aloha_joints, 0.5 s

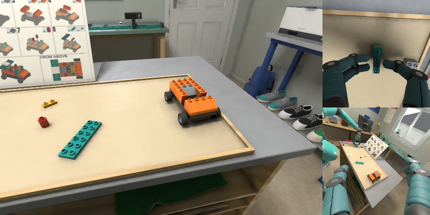R joints 11 56 53 139 124 -74 53, 290 -242 407, 45 86 -23, 84 -33 43, 126, tips 0 -75 146, 12 74 147, -12 74 147. L joints 58 94 -73 79 -76 64 14, 397 591 42, -1 0 -100, 96 28 -1, 26, tips 0 22 129, 12 -21 131, -12 -21 130. Torso joints 472. Base. Head 5 35. Camera 195 8 239, 81 7 -58, 9 -100 0
[1.015, 1.643, -1.282, 1.385, -1.325, 1.115, 0.236, 0.21, 0.000, 0.022, 0.129, 0.012, -0.021, 0.131, -0.012, -0.021, 0.130, 0.187, 0.983, 0.917, 2.418, 2.159, -1.284, 0.917, 1.00, 0.000, -0.075, 0.146, 0.012, 0.074, 0.147, -0.012, 0.074, 0.147, 0.472, 0.000, 0.000, 0.000, 0.090, 0.619]

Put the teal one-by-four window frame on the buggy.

[1.015, 1.643, -1.282, 1.385, -1.326, 1.114, 0.236, 0.10, 0.000, 0.016, 0.129, 0.012, -0.013, 0.131, -0.012, -0.012, 0.130, 0.187, 0.983, 0.916, 2.418, 2.159, -1.284, 0.917, 1.00, 0.000, -0.075, 0.146, 0.012, 0.074, 0.147, -0.012, 0.074, 0.147, 0.472, 0.000, 0.000, 0.000, 0.090, 0.619]
